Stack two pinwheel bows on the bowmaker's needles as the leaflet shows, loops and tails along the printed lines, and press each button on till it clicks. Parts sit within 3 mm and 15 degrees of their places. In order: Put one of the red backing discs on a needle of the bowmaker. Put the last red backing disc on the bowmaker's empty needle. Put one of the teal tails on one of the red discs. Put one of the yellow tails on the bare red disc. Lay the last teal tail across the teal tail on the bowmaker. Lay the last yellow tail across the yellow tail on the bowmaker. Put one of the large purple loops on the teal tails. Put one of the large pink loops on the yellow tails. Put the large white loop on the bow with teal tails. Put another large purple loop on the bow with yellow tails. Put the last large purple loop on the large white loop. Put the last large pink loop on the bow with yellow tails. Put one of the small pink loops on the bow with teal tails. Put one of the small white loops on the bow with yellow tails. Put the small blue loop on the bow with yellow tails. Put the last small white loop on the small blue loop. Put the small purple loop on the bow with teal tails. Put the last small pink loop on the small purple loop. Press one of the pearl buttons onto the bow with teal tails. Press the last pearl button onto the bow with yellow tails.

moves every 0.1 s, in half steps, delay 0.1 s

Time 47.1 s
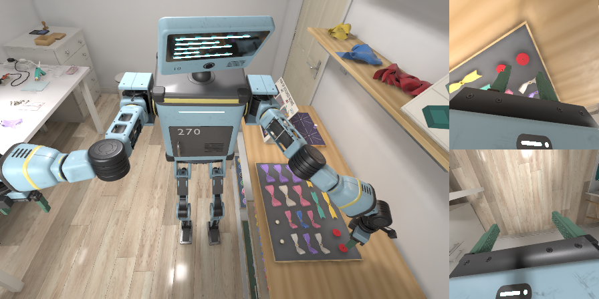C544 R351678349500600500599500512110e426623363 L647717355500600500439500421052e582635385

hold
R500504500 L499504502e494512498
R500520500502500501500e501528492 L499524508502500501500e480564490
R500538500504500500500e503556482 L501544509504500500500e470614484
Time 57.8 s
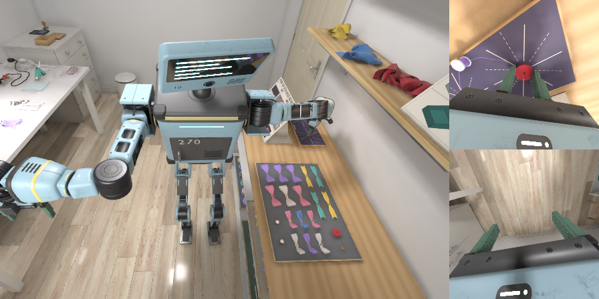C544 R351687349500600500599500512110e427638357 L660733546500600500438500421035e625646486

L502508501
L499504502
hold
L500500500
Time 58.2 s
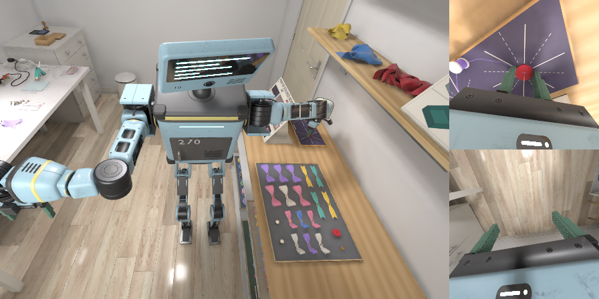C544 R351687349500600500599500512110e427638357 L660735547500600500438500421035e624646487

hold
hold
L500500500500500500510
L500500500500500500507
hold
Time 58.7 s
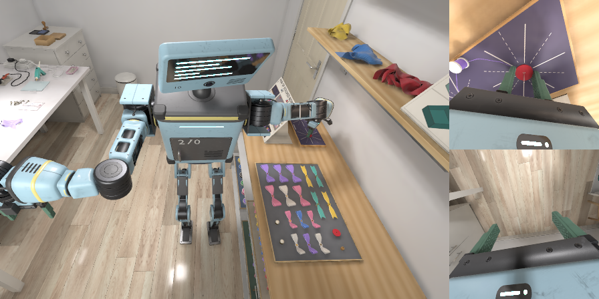C544 R351687349500600500599500512110e427638357 L661735547500600500438500421045e624646487

hold
hold
hold
L500482500
L500460500
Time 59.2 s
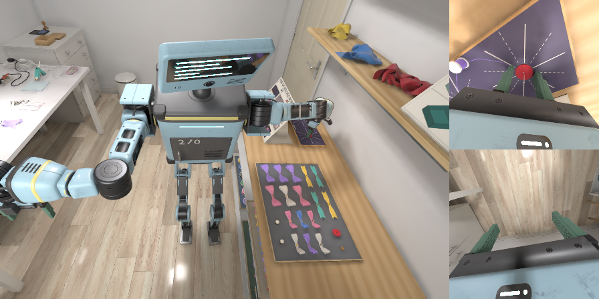C544 R351687349500600500599500512110e427638357 L660734546500600500439500421042e625646486

L499444497
L498436493500500500511
L499444470
L499458444499504502500
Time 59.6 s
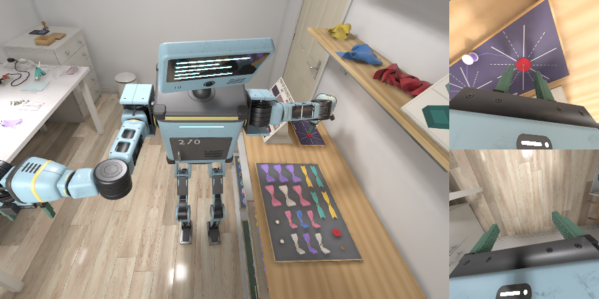C544 R351687349500600500599500512110e427638357 L660723546500600501439501421049e627642481

L497476415499506502500
L496488400500506500500
L497496393500506500500
L495500393499506502500
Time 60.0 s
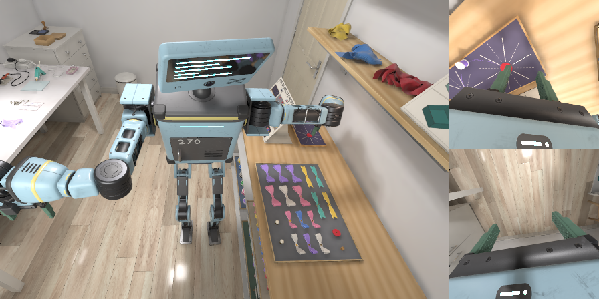C544 R351687349500600500599500512110e427638357 L660717526501600501435501424053e631636456

L496502391499506502500
L494500390499508502500
L493500392499508502500
L495500393500508500500
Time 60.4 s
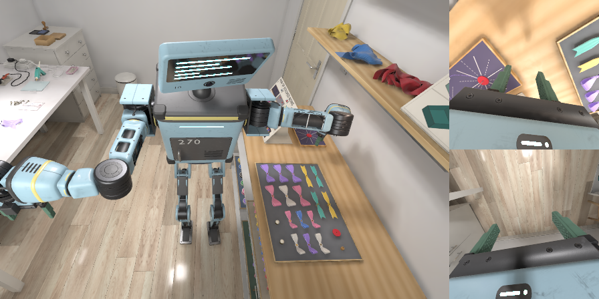C544 R351687349500600500599500512110e427638357 L659717502500600500431500427053e629631435

L495500393500508500500
L493500392499508502500
L493500392499508502500
L493500392500508500500e459478428
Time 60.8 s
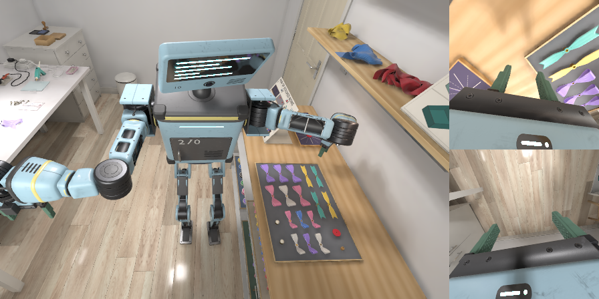C544 R351687349500600500599500512110e427638357 L658717482500600500428500431053e624628421

L490500393500508500500
L490500393499510502500
L490500393499510502500
L491500391500508500500
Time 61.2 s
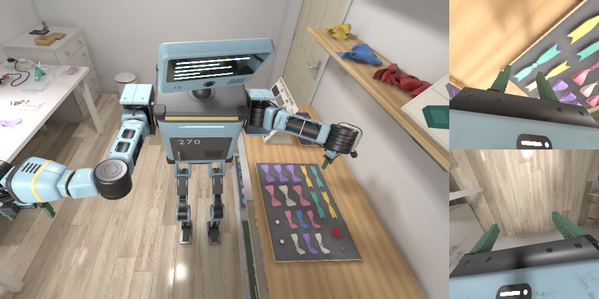C544 R351687349500600500599500512110e427638357 L656717455500600500423500437053e611624401

L491500391500508500500e446486446
L490500393498508499500
L490500393498508499500
L490502393500508500500
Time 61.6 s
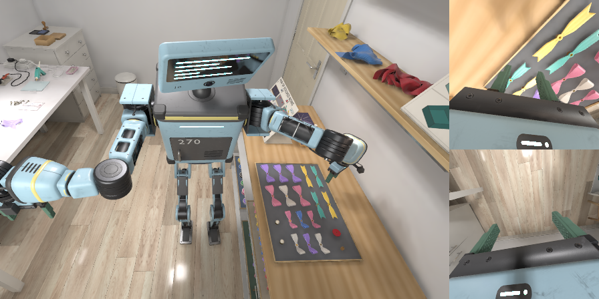C544 R351687349500600500599500512110e427638357 L654717434500600500419500441053e602622393

L489500392500508500500e448502462
L488500394500508500500e452500468
L489500392500508500500e455506472
L489500392500508500500e456510474
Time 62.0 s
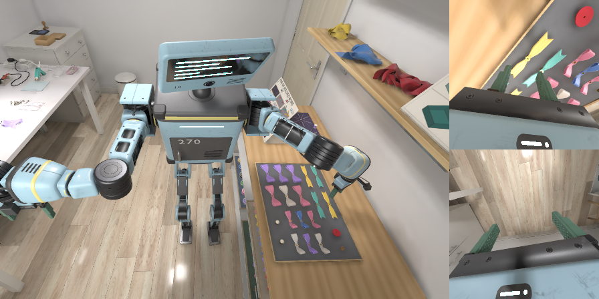C544 R351688349500600500599500512110e427638357 L652717408500600501416500447053e588624383

L487500392500508500500e461512478
L486506394497508501500e466516482
L487518402498506499500e474524485
L489530414500504500500
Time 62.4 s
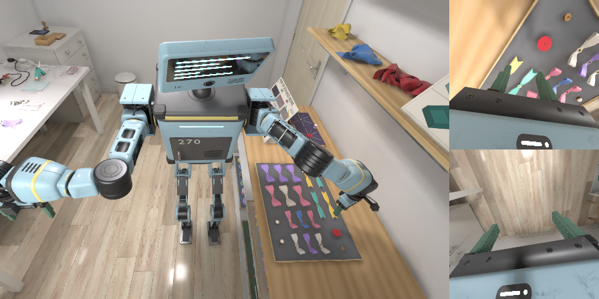C544 R351687349500600500599500512110e427638357 L649718384500600500413500452053e580628379

L493546441500504500500
L496556471498504499500
L500546489
L501528498
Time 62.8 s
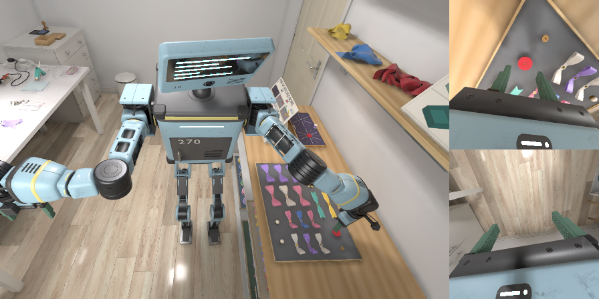C544 R351687349500600500599500512110e427638357 L648728373500600500411500454053e580637378

L500512500
hold
hold
hold
hold
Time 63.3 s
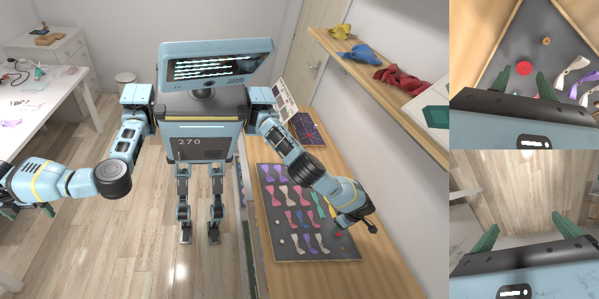C544 R351687349500600500599500512110e427638357 L648730373500600500411500454053e580638378

L500510500
L500522500e509510504
L500524500
L500516500
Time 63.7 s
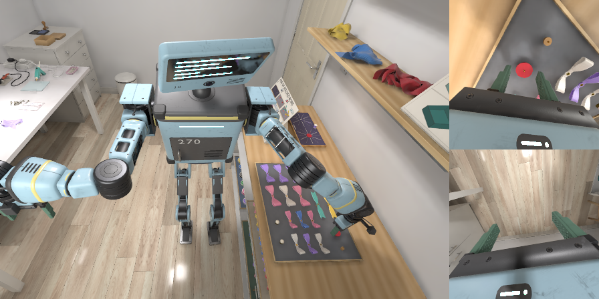C544 R351687349500600500599500512110e427638357 L648734373500600500411500454053e581639379

L500510500
hold
hold
L500500500500500500460
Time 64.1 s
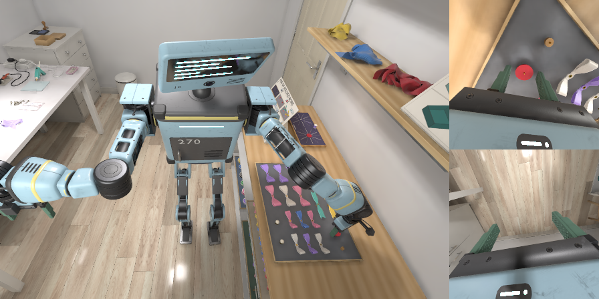C544 R351687349500600500599500512110e427638357 L648735373500600500411500454053e581640379

L500500500500500500460
L500500500500500500460
L500500500500500500465
hold
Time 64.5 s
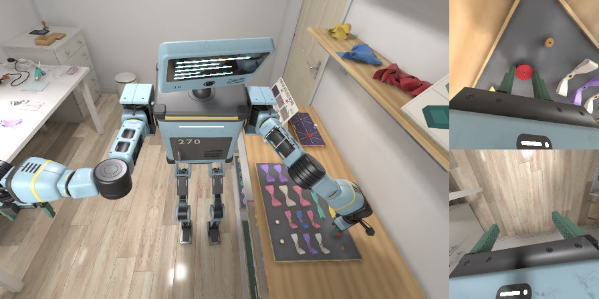C544 R351687349500600500599500512110e427638357 L648735373500600500411500454035e581640379

hold
L500480500
L502460501
L503440508
L508430523e498448499
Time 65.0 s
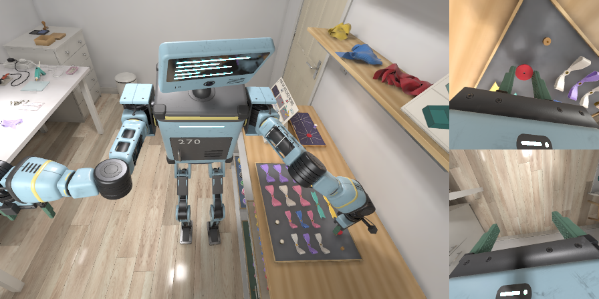C544 R351687349500600500599500512110e427638357 L648728374501600500411500454035e580635378

L518436548e512450507
L528454576e526462515
L533474590e539474522
L534492599e546488525
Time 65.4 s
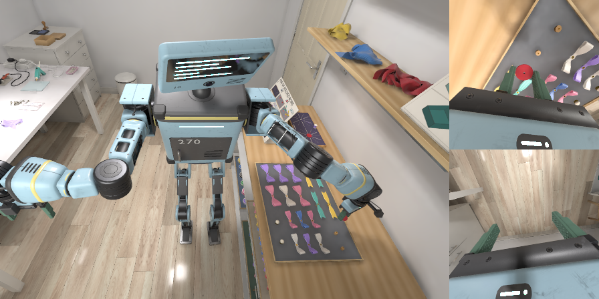C544 R351688349500600500599500512110e427638357 L653717389500600500411500454035e585626381

L533498603e549492528
L528500603e550494531
L526496603500498500500e551494535
L526500605e550500537
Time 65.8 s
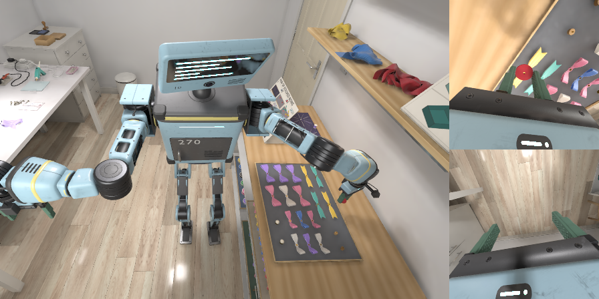C544 R351687349500600500599500512110e427638357 L660716411500600499411500453035e596625388

L523500606e552498542
L521500605e553496546
L519498606
L517500605502498501500
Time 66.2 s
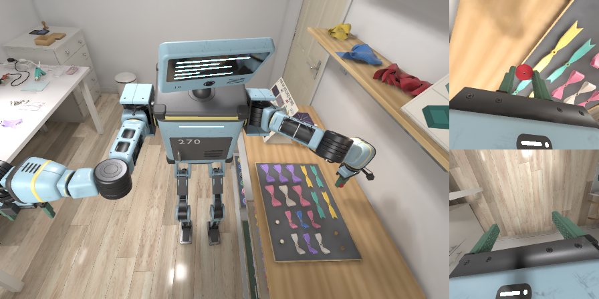C544 R351687349500600500599500512110e427638357 L664716434500600500412500453035e607624398

L514500606
L510500605e545502556
L507498608e547500566
L505500607
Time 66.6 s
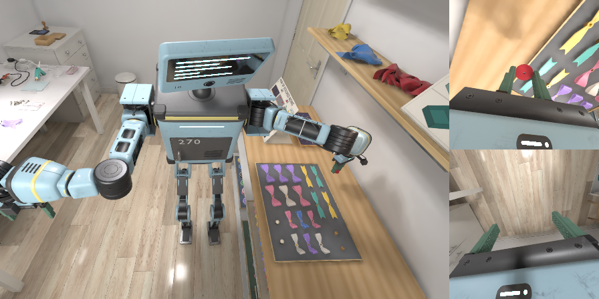C544 R351687349500600500599500512110e427638357 L666716458500600500412500452035e617626410

L503500607501498498500
L501500608
L499498607
L496498608
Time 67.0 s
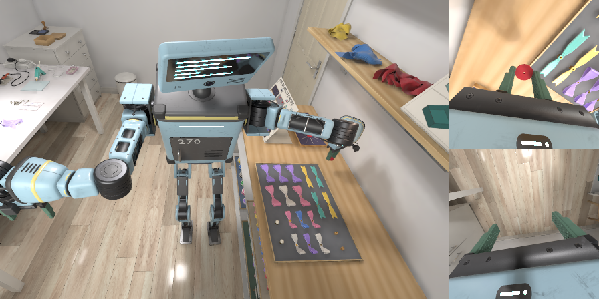C544 R351687349500600500599500512110e427638357 L667716482500600500412500452035e625629424

L493500607500498500500
L490500608
L488498607
L486500606
